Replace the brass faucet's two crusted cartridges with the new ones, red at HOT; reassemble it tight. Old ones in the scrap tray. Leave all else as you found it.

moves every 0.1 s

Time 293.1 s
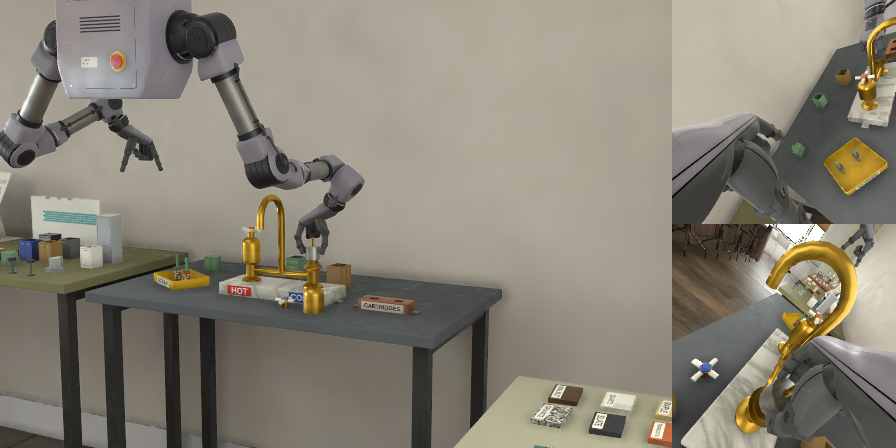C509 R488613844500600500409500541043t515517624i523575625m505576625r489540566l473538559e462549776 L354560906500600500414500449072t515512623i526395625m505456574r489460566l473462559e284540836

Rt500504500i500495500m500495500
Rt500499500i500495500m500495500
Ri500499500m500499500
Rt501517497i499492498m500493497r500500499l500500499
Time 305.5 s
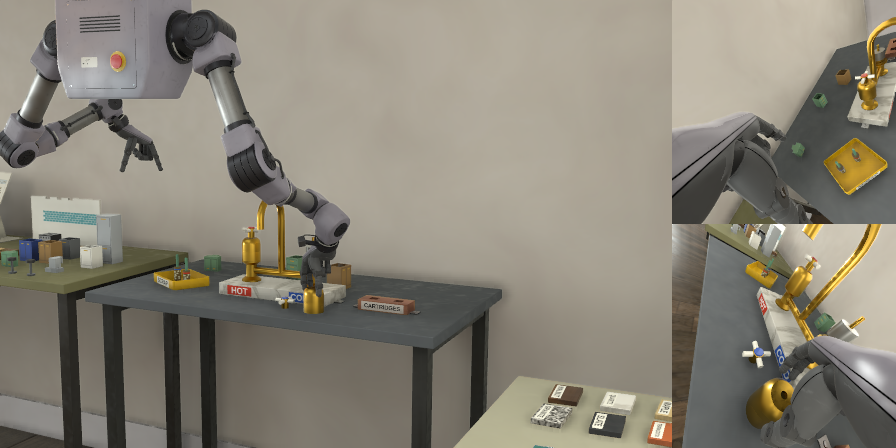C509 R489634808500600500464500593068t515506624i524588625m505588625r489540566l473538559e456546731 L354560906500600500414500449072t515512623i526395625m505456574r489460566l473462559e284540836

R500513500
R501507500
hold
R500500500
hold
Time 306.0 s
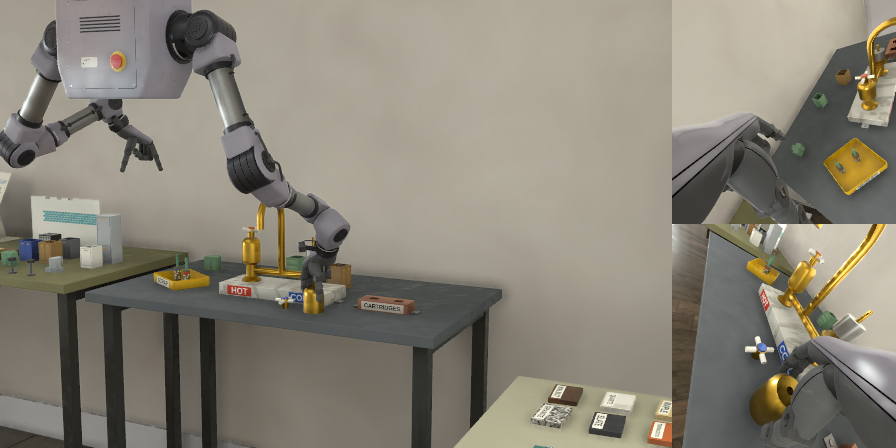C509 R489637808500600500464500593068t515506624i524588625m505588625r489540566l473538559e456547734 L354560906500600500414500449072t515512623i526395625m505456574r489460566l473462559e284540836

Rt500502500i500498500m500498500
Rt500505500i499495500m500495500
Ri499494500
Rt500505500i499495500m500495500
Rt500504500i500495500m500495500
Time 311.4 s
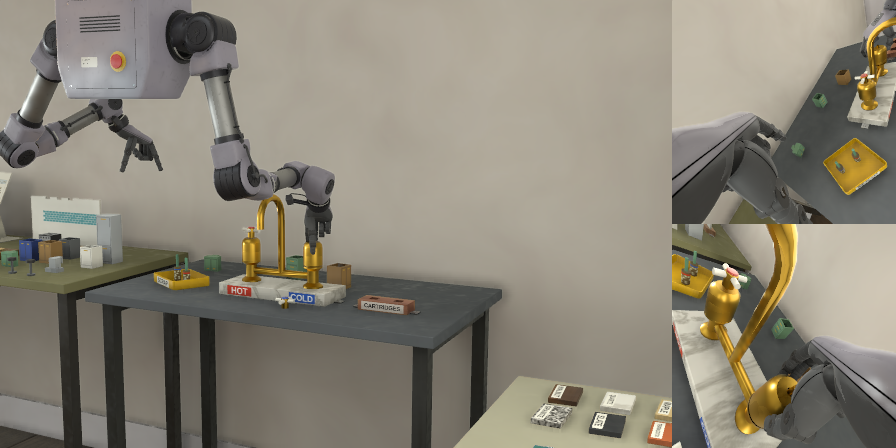C509 R487611844500600500503500600047t515514624i523576625m505577625r488543556l472540551e445555755 L354560906500600500414500449072t515512623i526395625m505456574r489460566l473462559e284540836

R500502500500548500500
R500501500500531500500
hold
R500501499500502499500
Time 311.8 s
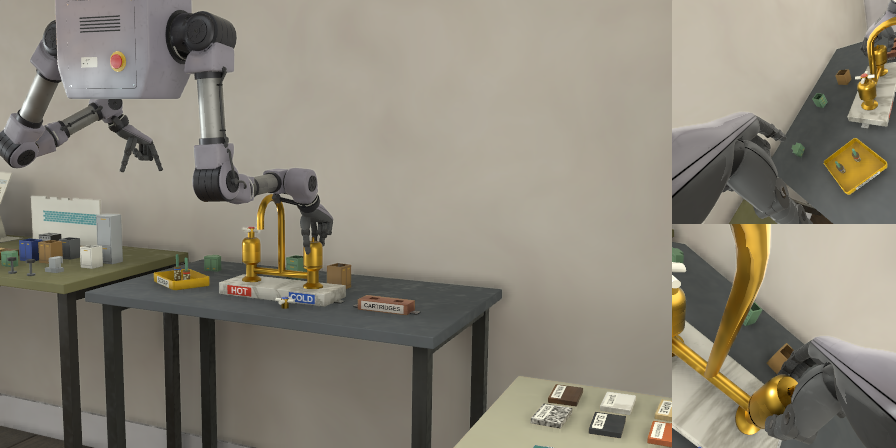C509 R488611844500600500538500592047t514514624i523576625m505577625r488543556l472540551e433556756 L354560906500600500414500449072t515512623i526395625m505456574r489460566l473462559e284540836

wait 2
Rt503521496i499491498m500490497
Rt501507499i500497499m500497499
Rt500499500i500501500m500500501
Rm500501500
Rt500499500
R500500500500497500500i500501500
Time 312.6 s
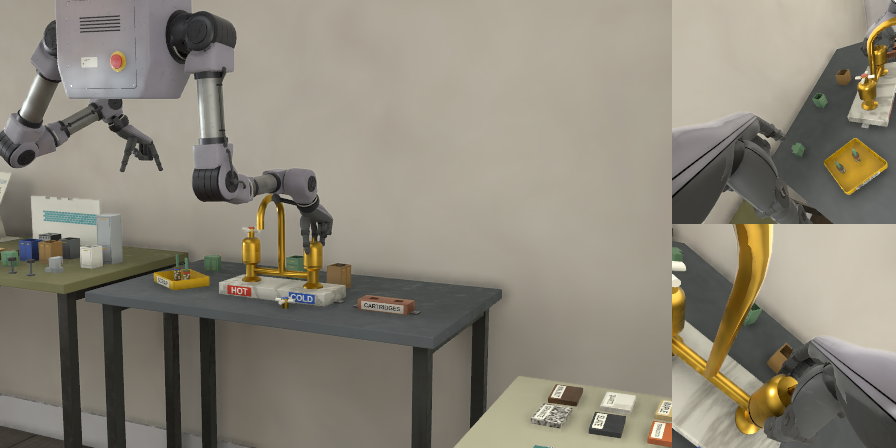C509 R488611844500600500539500592051t514512624i523578625m505579625r488542556l472540551e432556756 L354560906500600500414500449072t515512623i526395625m505456574r489460566l473462559e284540836

R500500500500480500500t500497500i500503500m500502500
R500500500500462500500t500494500i501507500m500507500r500499503l500499502
R501499500500454500500t501492500i501509500m500511500r500498506l500499504
R503499503500455501500t501492500i501510500m500511500r500497507l501498505
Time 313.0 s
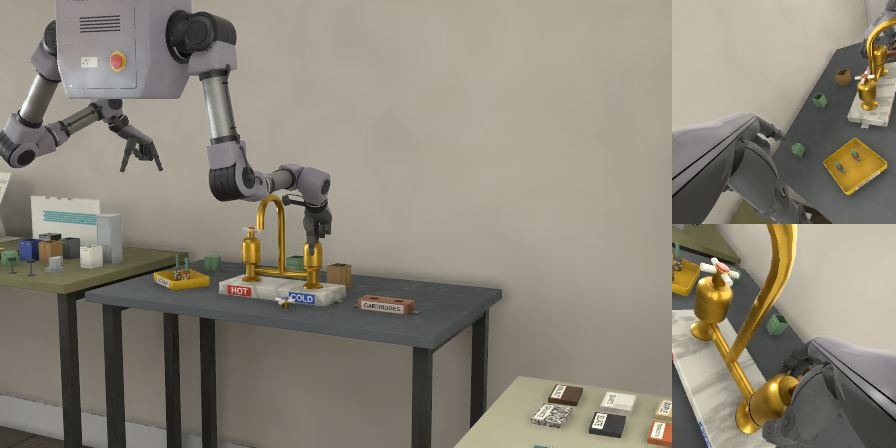C509 R487612844501600500493500600063t514507624i524584625m505586625r488541559l473539553e445555754 L354560906500600500414500449072t515512623i526395625m505456574r489460566l473462559e284540836

R513500517500472501500t501493500i501508500r500499506l500499505
R519501528500489501500t500496500r500500504l500499504
R502501514r500500503l500500503
R480500492
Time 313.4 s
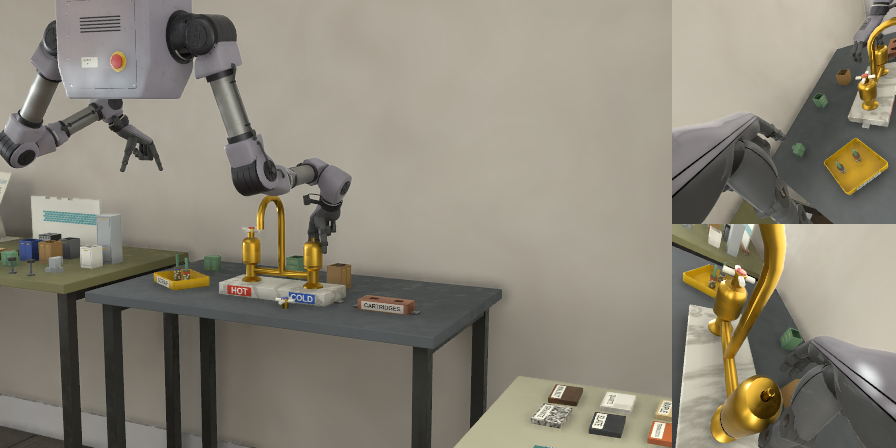C509 R492612851500600500469500595077t515501624i525592626m505592625r489540565l473537558e454553765 L354559906500600500414500449072t515512623i526395625m505456574r489460566l473462559e284540836

R466502488t501501500r500500501
R464501502t504503501
R471500520t504505501
R483499532t502507501
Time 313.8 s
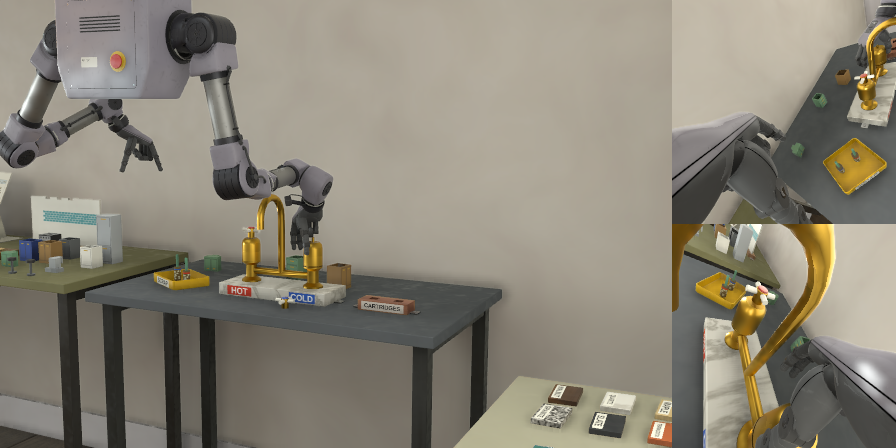C509 R478613850500600499469501595082t517495624i525592625m505592625r489540566l473538559e443556764 L354560906500600500414500449072t515512623i526395625m505456574r489460566l473462559e284540836

R502498536t499509501
R520499532t496508501
R535499515t494505500
R539499496t493500500
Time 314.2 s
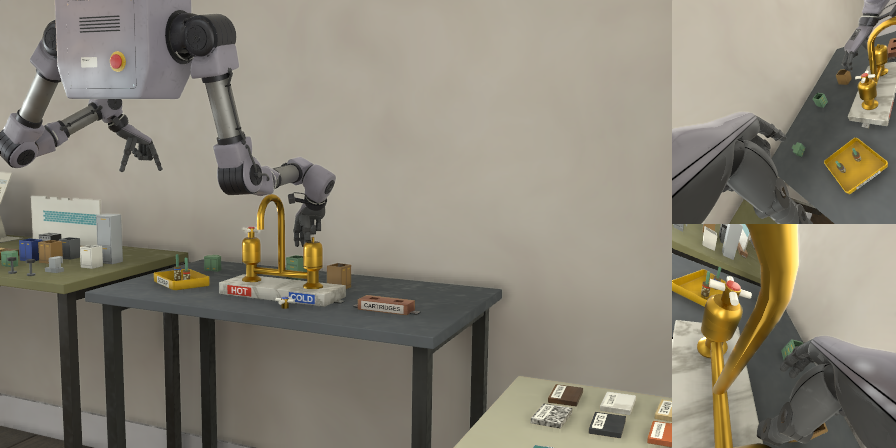C509 R483612863499600500469500595068t518509625i525592625m505592625r489540566l473538559e447554776 L354559906500600500414500448072t515512623i526395625m505456574r489460566l473462559e284540836

R528500477t494495499
R514501466t497490499
R495502465t500489499
R480502470t504490499
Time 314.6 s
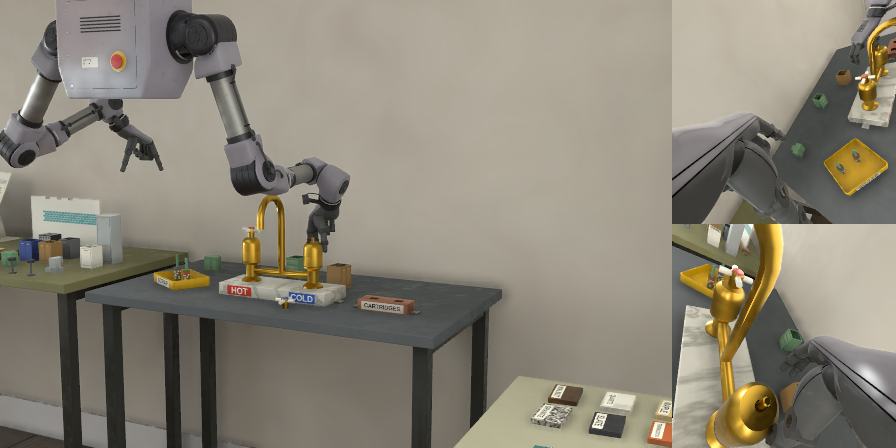C509 R491612852500600500468500595074t508503624i525592625m505592625r489540566l473538559e453553766 L354560906500600500414500449072t515512623i526395625m505456574r489460566l473462559e284540836

R469502486t507494500
R467501503t507499501
R472500520t506502501
R482499531t504506501
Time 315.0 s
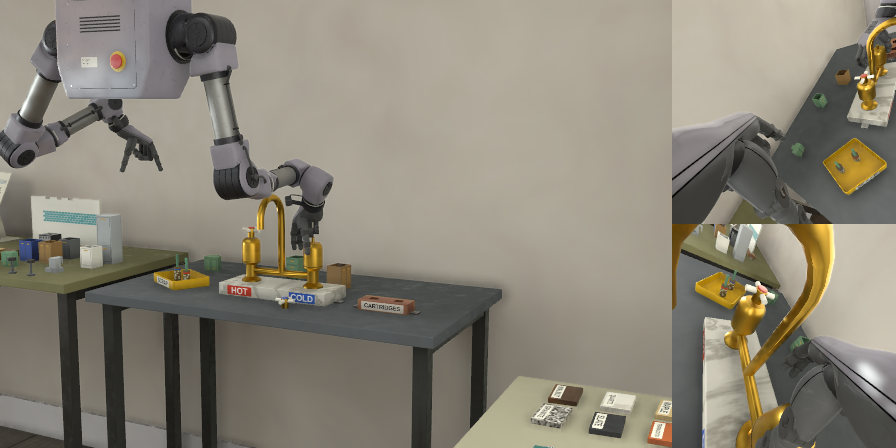C509 R480613849500600499468501595084t515493623i525592625m505592625r489540566l473538559e443556764 L354560906500600500414500449072t515512623i526395625m505456574r489460566l473462559e284540836

R501498536t501508501
R519499531t498509501
R534499515t495507501
R539500497t493503500
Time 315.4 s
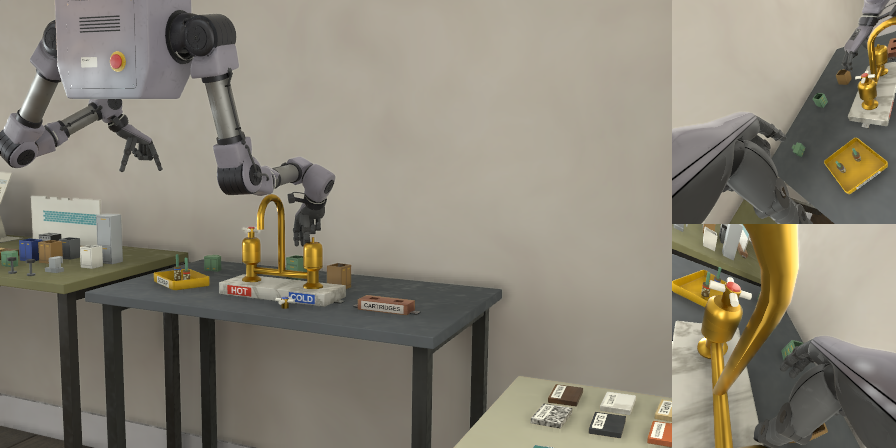C509 R483612863499600500469500595071t521506625i525592625m505592625r489540566l473538559e446554776 L354559906500600500414500449072t515512623i526395625m505456574r489460566l473462559e284540836

R531501484t493497499
R518502479t495493499
R507502479t497493499
R501501480t499493499
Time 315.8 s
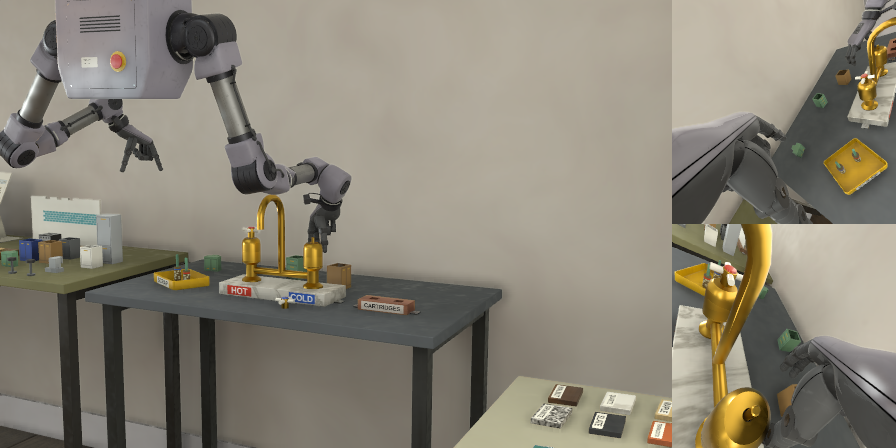C509 R492612856500600500469500595074t512503624i525592625m505592625r489540566l473538559e454553771 L354560906500600500414500449072t515512623i526395625m505456574r489460566l473462559e284540836

R496500481t501495499
R492500483
R488500485t503500501
R485500488t503502501
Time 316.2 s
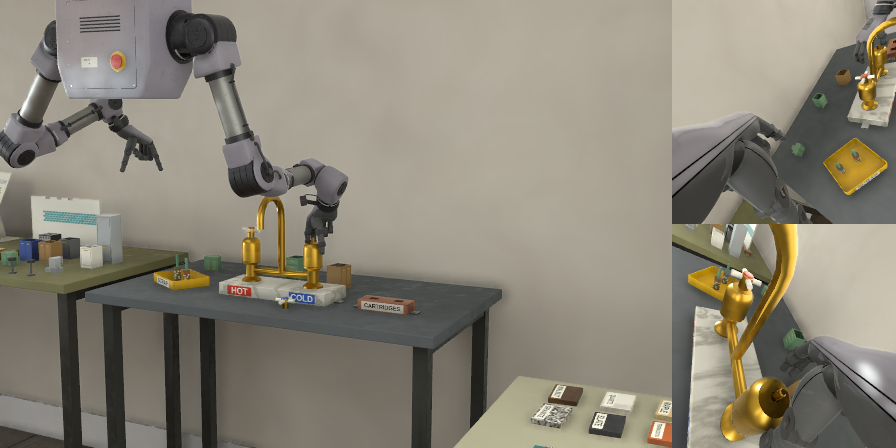C509 R489612848500600500469500595079t513499624i525592625m505592625r489540566l473538559e452554762 L354560906500600500414500449072t515512623i526395625m505456574r489460566l473462559e284540836

R482500494
R481500498
R482500504
R483500508t500503500
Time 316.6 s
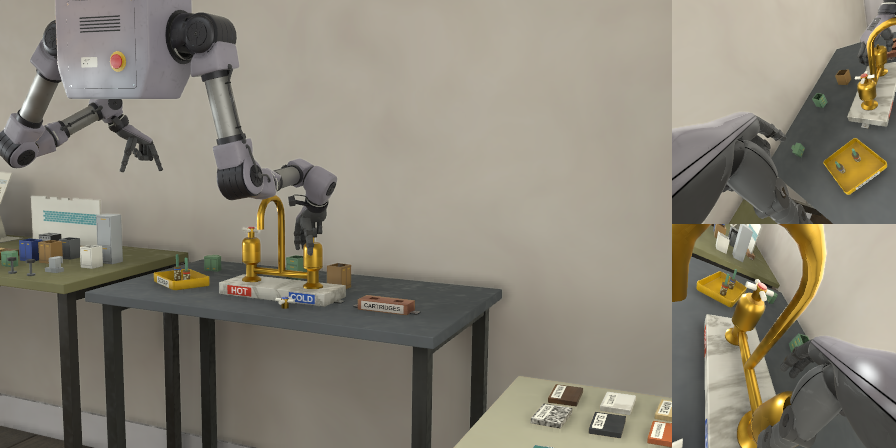C509 R482612847500600500469500595078t515499624i525592625m505592625r489540566l473538559e446555760 L354560906500600500414500449072t515512623i526395625m505456574r489460566l473462559e284540836

R485500513
R489500516
R494500518
R498500520t499503501
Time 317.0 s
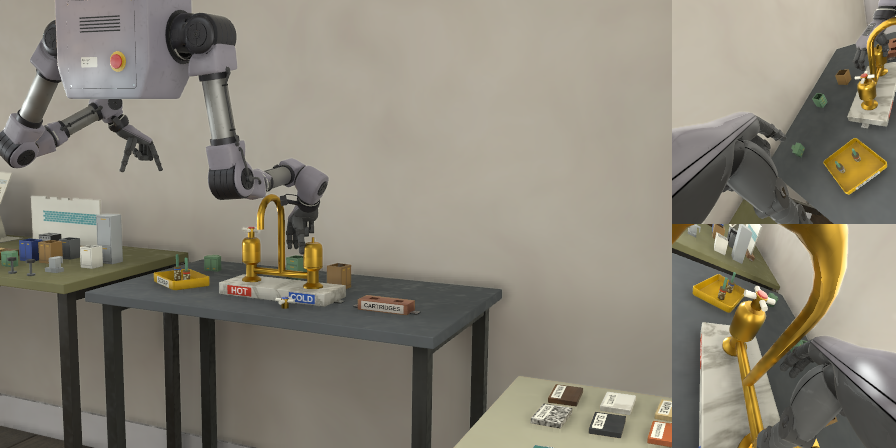C509 R476612853500600500469500595078t516499624i525592625m505592625r489540566l473538559e440556766 L354560906500600500414500449072t515512623i526395625m505456574r489460566l473462559e284540836

R503499521t499504501
R508499519t498504501
R514500515t497502500
R517500512
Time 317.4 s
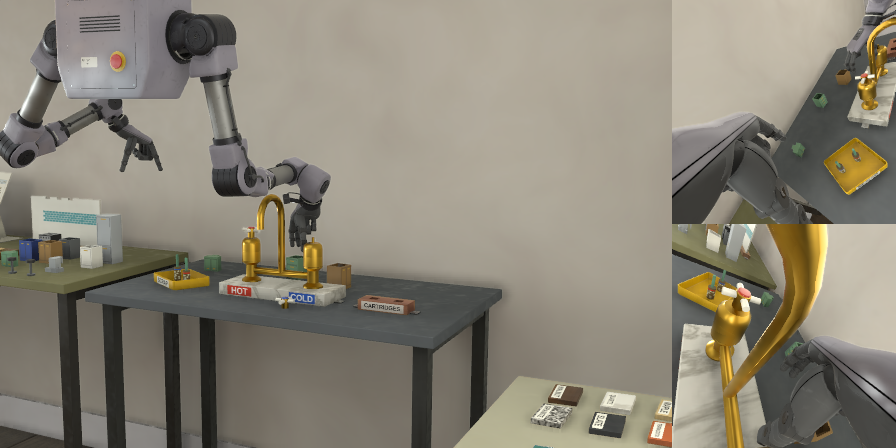C509 R479612861500600500469500595074t517503625i525592625m505592625r489540566l473538559e442555774 L354559906500600500414500449072t515512623i526395625m505456574r489460566l473462559e284540836

R520500506
R521500501t497498499
R520501495t498497499
R518501490t498496499
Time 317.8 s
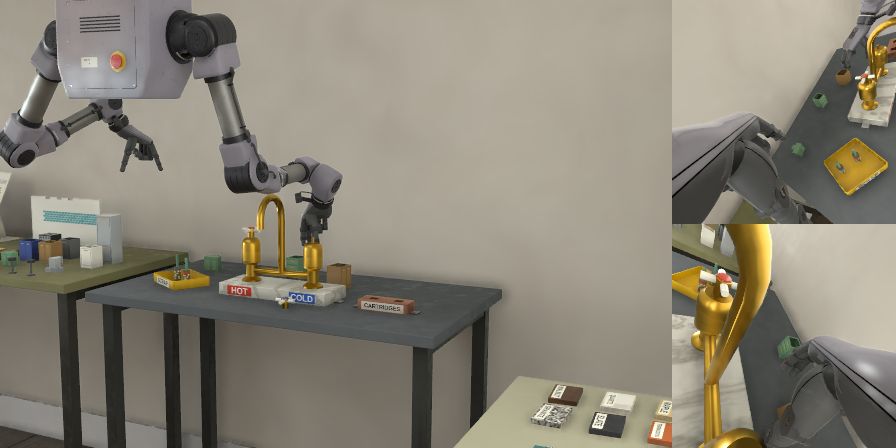C509 R487612863500600500469500595073t514504624i525592625m505592625r489540566l473538559e450553777 L354559906500600500414500449072t515512623i526395625m505456574r489460566l473462559e284540836

R515501485t500496500
R511501483t501495500
R506501481
R500500479t502497500
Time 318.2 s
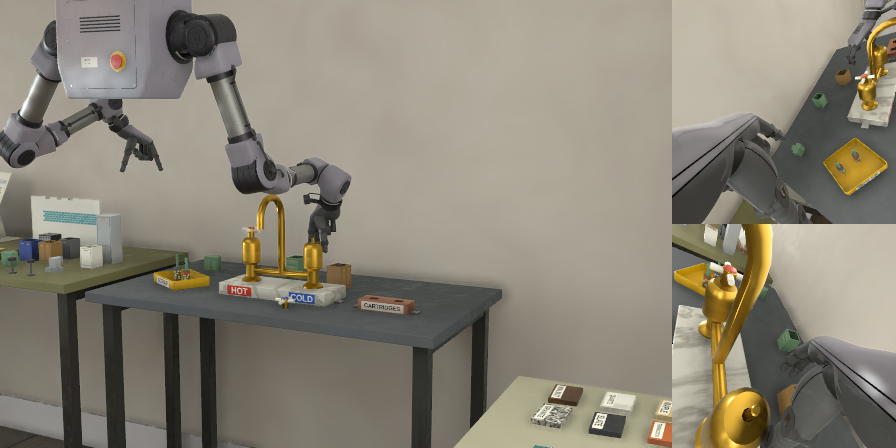C509 R492612856500600500469500595077t513500624i525592625m505592625r489540566l473538559e454553771 L354560906500600500414500449072t515512623i526395625m505456574r489460566l473462559e284540836

R490501470
R483501464500496500500t502499500
R486501476500477500500t502501500
R496500493500457500500t501502500
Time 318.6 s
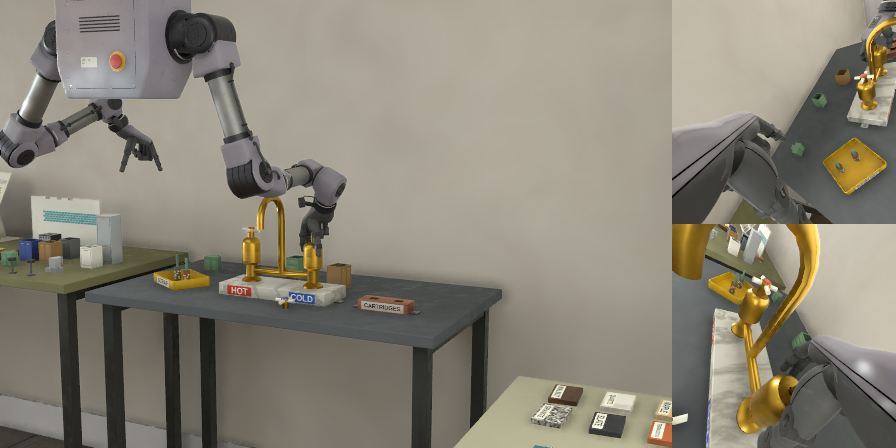C509 R487613843500600499455501589079t515499624i525592625m505592625r489540566l473538559e454553759 L354560905500600500414500449072t515512623i526395625m505456574r489460566l473462559e284540836

R503498503500448500500t500502500
R501499501500450501500
R500499501500467501500
R500498502500487501500
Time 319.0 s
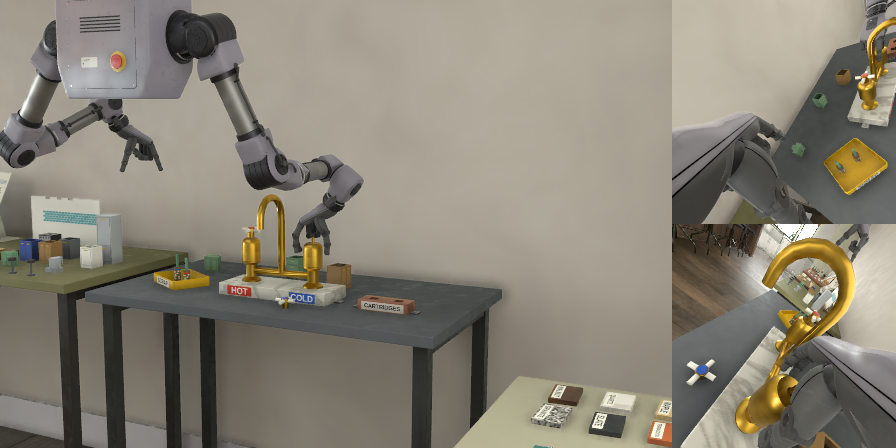C509 R488612844500600501410500544077t515500624i525592625m505592625r489540566l473538559e461550775 L354559906500600500414500449072t515512623i526395625m505456574r489460566l473462559e284540836

hold
R500500500
Rt500502500i500499500m500498500
Rt500505500i500495500m500495500
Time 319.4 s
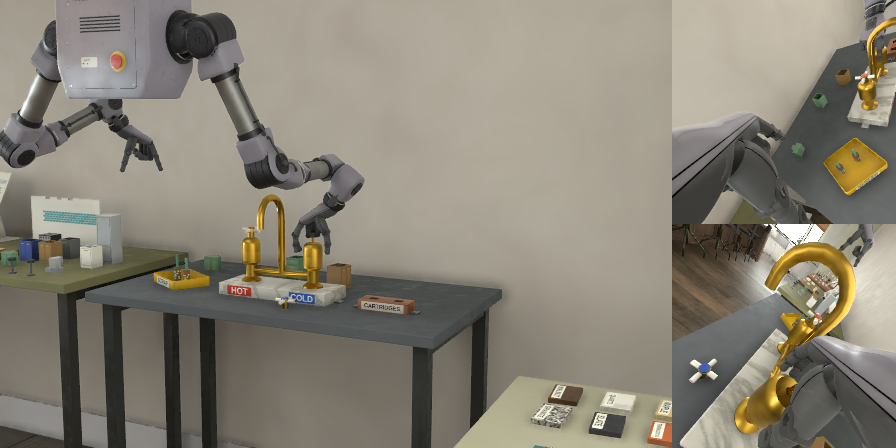C509 R487612844500600500409500542076t515501624i525592625m505592625r489540566l473538559e462549776 L354560906500600500414500449072t515512623i526395625m505456574r489460566l473462559e284540836

Rt500505500
Rt500505500i500495500m500495500
Rt500505500i500495500m500495500
Rt500505500i500495500m500495500
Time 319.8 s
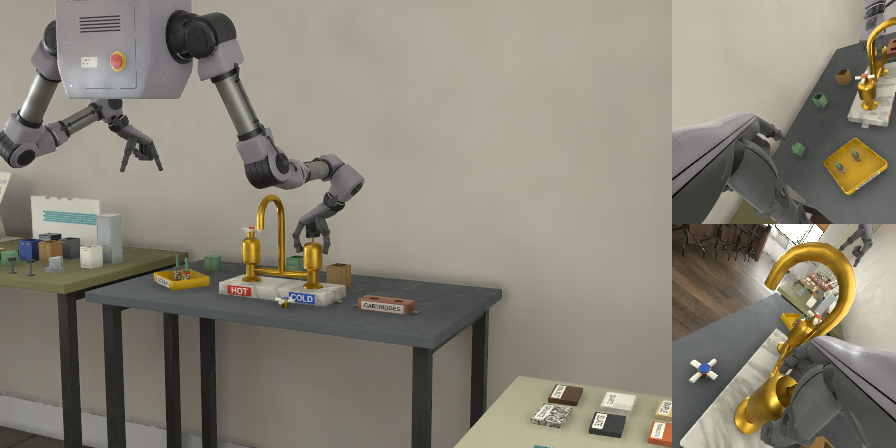C509 R487612844500600500409500542064t515507624i524586625m505586625r489540566l473538559e462549776 L354560906500600500414500449072t515512623i526395625m505456574r489460566l473462559e284540836

Rt500505500i500495500m500495500
Rt500504500i500495500m500495500
Rt500504500i500495500m500495500
Rt500499500i500495500m500495500
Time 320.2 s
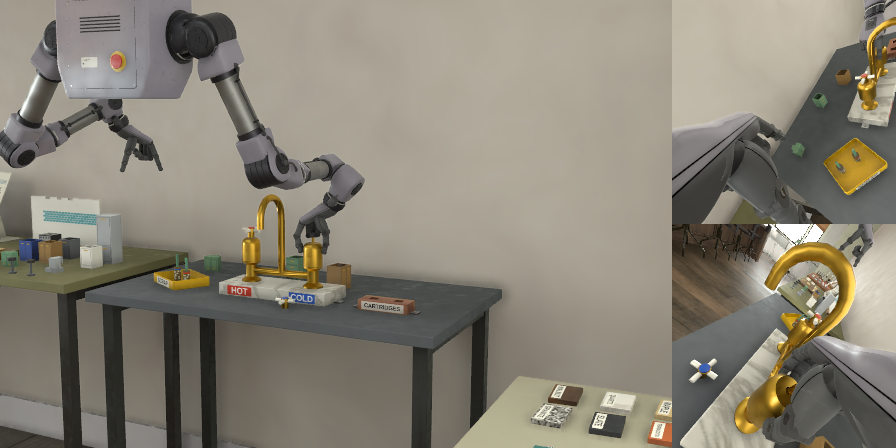C509 R488612844500600500409500542053t515511624i523579625m505579625r489540566l473538559e462549776 L354560906500600500414500449072t515512623i526395625m505456574r489460566l473462559e284540836

Ri500495500m500495500
Ri500495500m500495500
Rt500510499m500496499
Rt502529496i499489498m500489497r500500497l500500498
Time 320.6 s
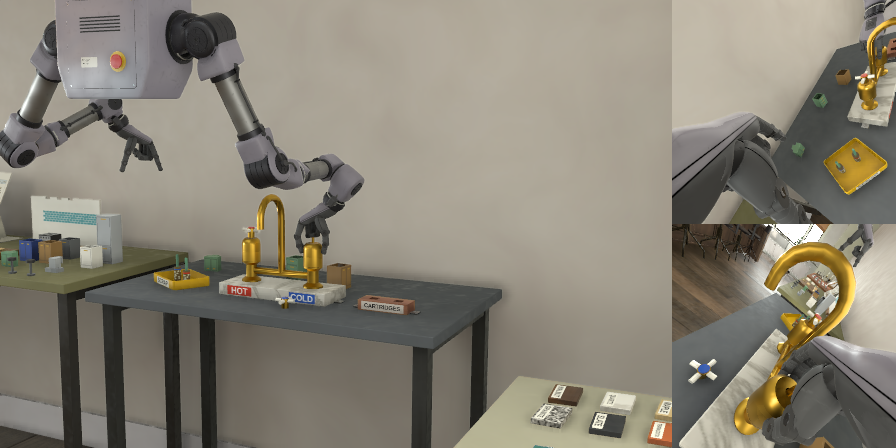C509 R487612844500600500409499542049t515511624i523576626m505576625r489540566l473538559e462549776 L354560906500600500414500449072t515512623i526395625m505456574r489460566l473462559e284540836

Rt503544488i498480495m500482493
Rt504546485i498477494m500479492r500500497l500500497
Rt504547484i498474493m500476491r500500497
Rr500500497l500500498
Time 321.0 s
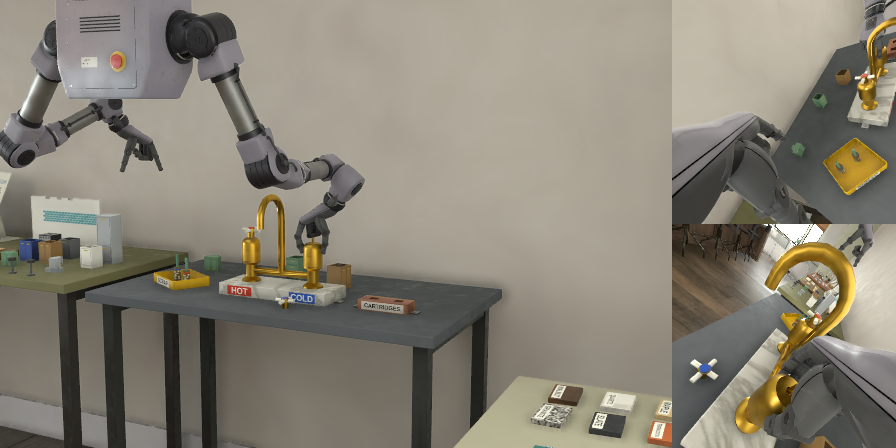C509 R488612844500600500409500542046t515514624i523575626m505576625r489540562l473538556e462549776 L354560906500600500414500449072t515512623i526395625m505456574r489460566l473462559e284540836

R500500501500503500500r500500497l500500498
R500500501500520500500t505547483r500501497l500500498
R500500501500538500500
R500500500500548500500r500501498l500501498
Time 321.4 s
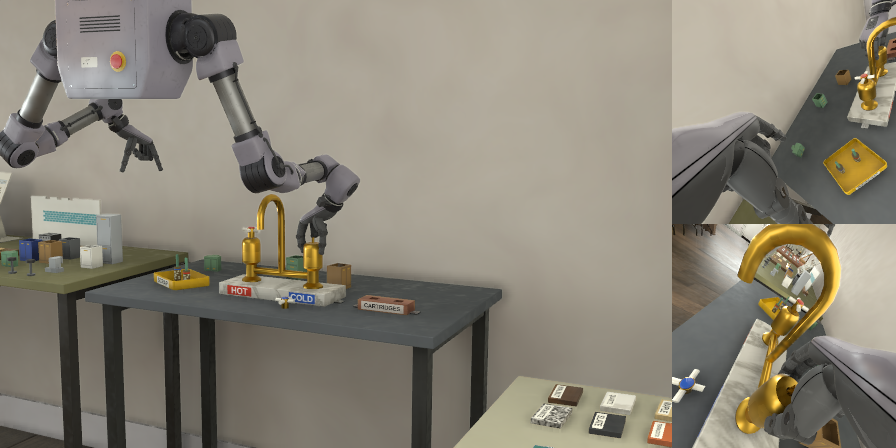C509 R488612844500600499431500573046t514514625i523575626m505576625r488541558l473538554e460551768 L354560906500600500414500449072t515512623i526395625m505456574r489460566l473462559e284540836

R500500500501546500500
R500500500501529500500r500501498l500501498
hold
hold
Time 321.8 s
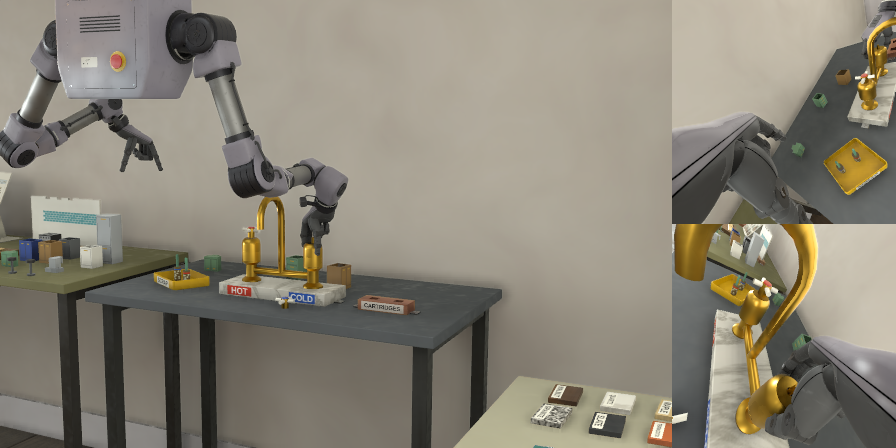C509 R487612844499600500460500592046t513514624i523575626m505576625r488542556l473539552e454553758 L354559906500600500414500449072t515512623i526395625m505456574r489460566l473462559e284540836

Rm500475491r500501499l500501499
R500500500500504500500
R500500500500520500500
R500500500500536500500
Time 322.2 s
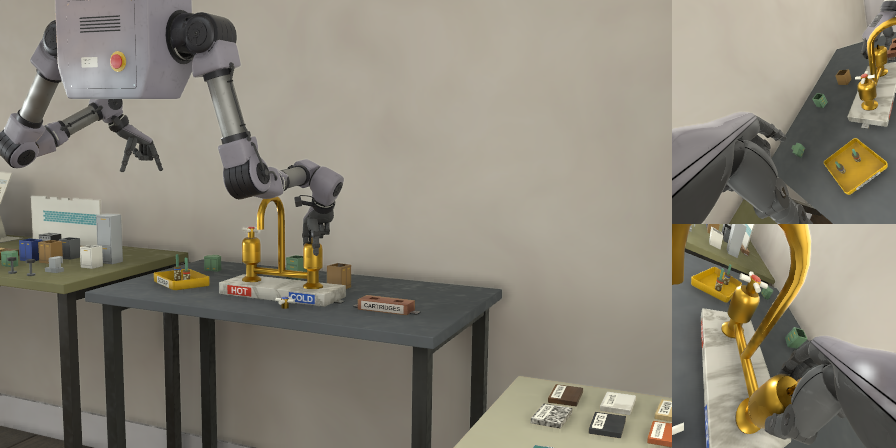C509 R488612844499600500479500598046t514514624i523575626m505576625r488543556l472540551e451554756 L354560906500600500414500449072t515512623i526395625m505456574r489460566l473462559e284540836

R500500500500544499500
R500500499500543499500
R499500499501528499500
R499500499500510500500t508546483l500501500
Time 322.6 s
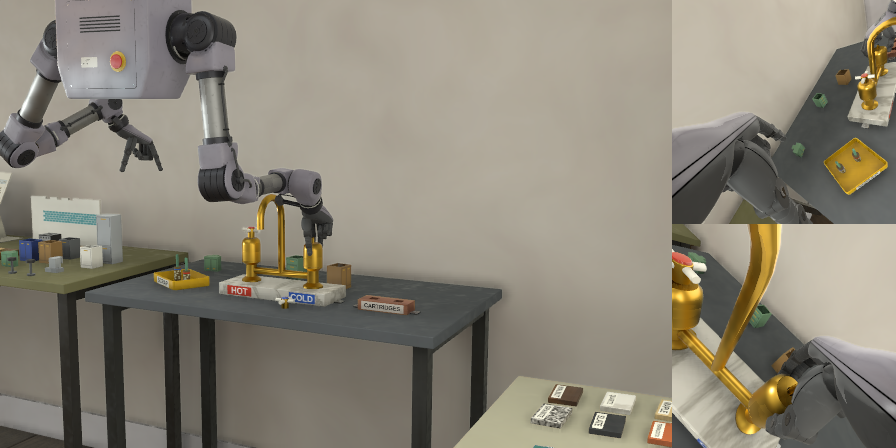C509 R488612844500600501527499596046t513515624i523575626m505576626r488543555l472540551e436556755 L354559906500600500414500449072t515512623i526395625m505456574r489460566l473462559e284540836

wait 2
Rt505536490i498480495m500480493
Rt501513499i499493499m500493499
Rt499500500i500501500m500500501
Rt500499500m500501500
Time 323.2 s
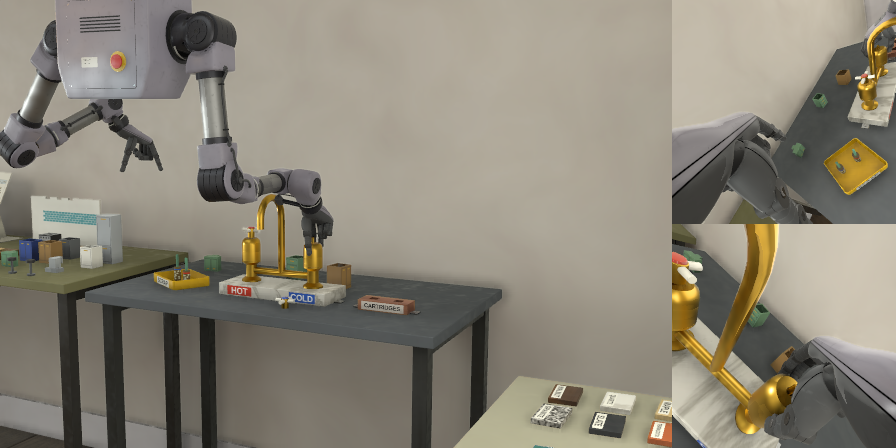C509 R488612844500600500529500596048t514514625i523576626m505577626r488543555l472541551e435556755 L354559906500600500414500449072t515512623i526395625m505456574r489460566l473462559e284540836

R499500499
Rt500500499i500500499m500500499
Rt500498500i500502500m500502500
Rt501494500i501506500m500506500r500499503l500499502
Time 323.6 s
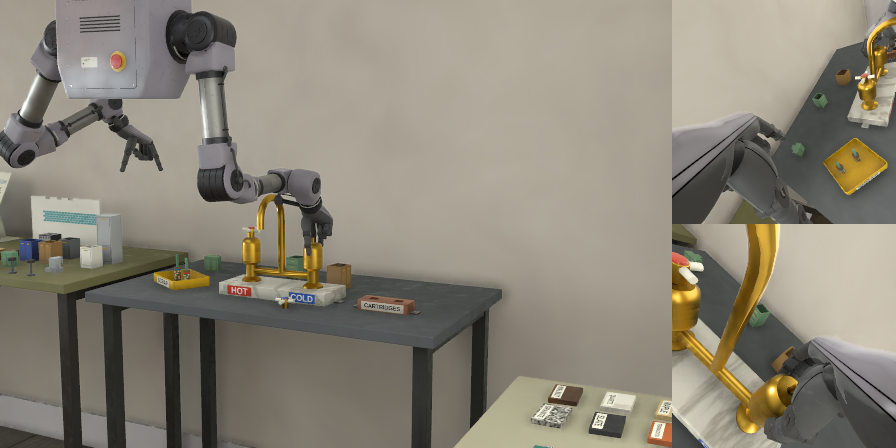C509 R487612844500600500529500596054t514511624i523580626m505580626r488543556l472541551e435556755 L354560906500600500414500449072t515512623i526395625m505456574r489460566l473462559e284540836

Rt501494500i501509500m500509499r500499505l500499504
Rt501495500i501508500m500508499r500499505l500499504
Rt500498500i500503500m500503500r500499506l500499504
Rm500499500r500499505l500499504
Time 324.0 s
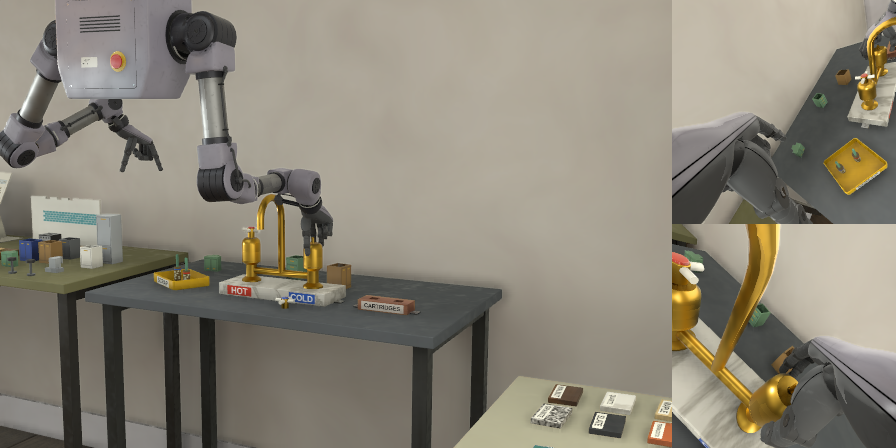C509 R487612844500600500529500596067t515506624i524588626m505588625r489541563l473539556e435556755 L354560906500600500414500449072t515512623i526395625m505456574r489460566l473462559e284540836

R500500500500497500500t500501500r500499504l500499503
R500500500500480500500l500499503
R501500500500462499500
R502499500500454500500r500500501
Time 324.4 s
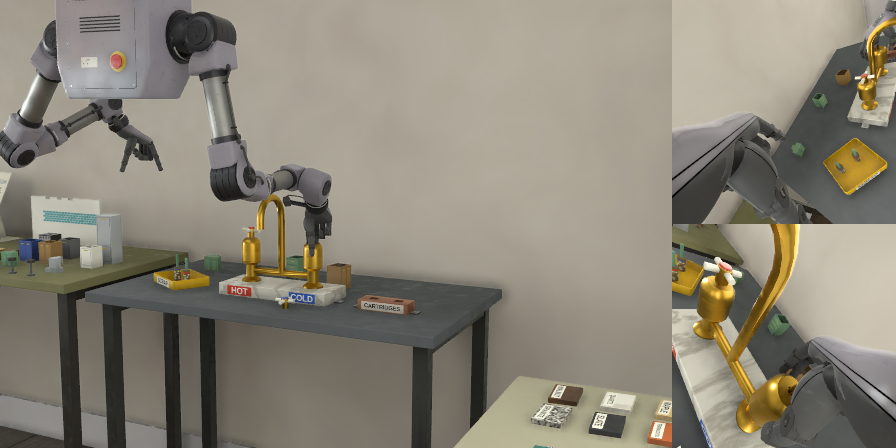C509 R487612844501600500500500600066t515506624i524587626m505587625r489540565l473538559e443555754 L354560906500600500414500449072t515512623i526395625m505456574r489460566l473462559e284540836

R500500500500452501500
R500500501500452501500
R501499501500451501500
R500499500500452501500
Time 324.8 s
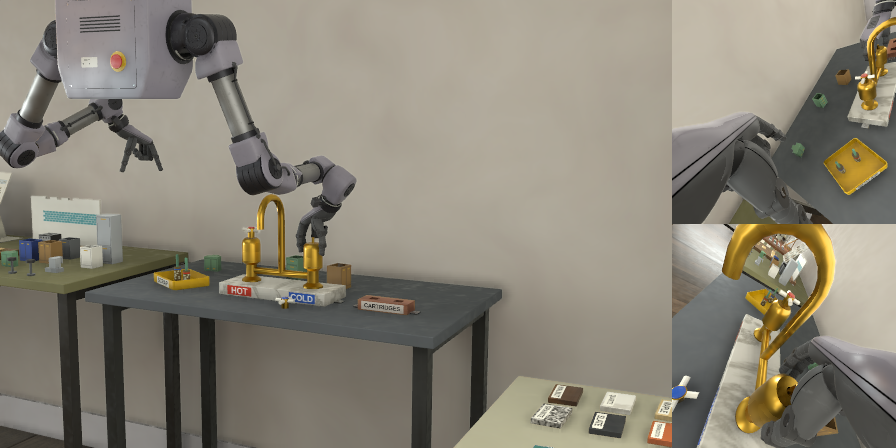C509 R488612844500600500428500570065t515506624i524587626m505587625r489540566l473538560e458552764 L354560906500600500414500449072t515512623i526395625m505456574r489460566l473462559e284540836

R500499500500455501500
R500499501500472501500
hold
R499501499499498500500
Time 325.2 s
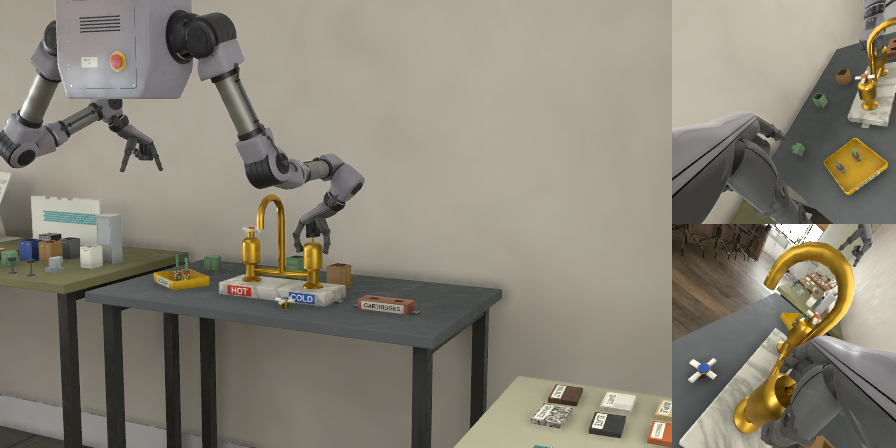C509 R488612844500600500409500542065t515506624i524587626m505587625r489540566l473538560e462549776 L354560906500600500414500449072t515512623i526395625m505456574r489460566l473462559e284540836

hold
hold
Rt500502500i500499500m500498500
Rt500505500i500496500m500495500
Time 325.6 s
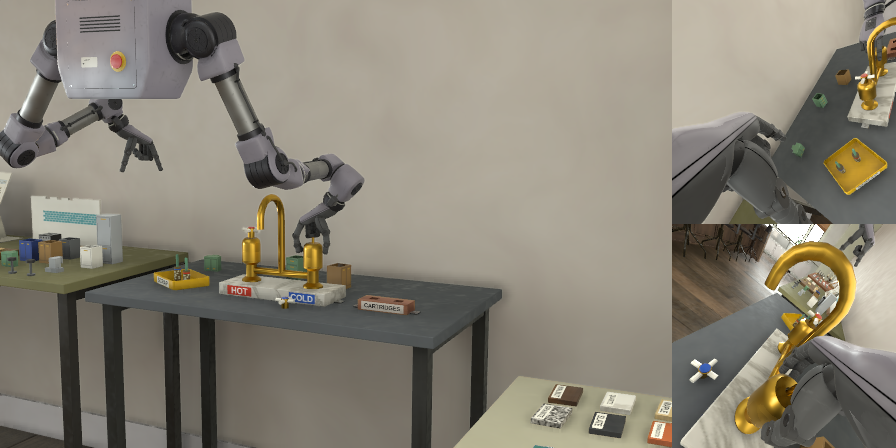C509 R487612844500600500409500542064t515507624i524587626m505586625r489540566l473538560e462549776 L354560906500600500414500449072t515512623i526395625m505456574r489460566l473462559e284540836

Rt500505500m500495500
Rt500505500i500496500m500495500
Rt500504500i500496500m500495500
Rt500499500i500495500m500495500
